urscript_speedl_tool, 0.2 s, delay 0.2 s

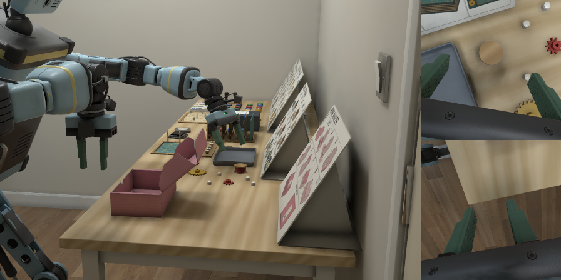R -282 361 1208, 0 100 -1, 99 0 -14, 40. L 75 442 1715, 37 88 -30, -63 0 -77, 104. Base. Camera 533, 0 24 97, 100 0 0

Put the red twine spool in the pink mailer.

speedl(in_tool([0.000, 0.000, 0.000, 0.00, 0.00, 0.00]), a=5) # right
rq_move(162) # right
speedl(in_tool([0.002, 0.002, 0.049, 0.00, -0.02, 0.00]), a=5) # left
rq_move(15) # left
set_base([0.000, 0.000, 0.00])
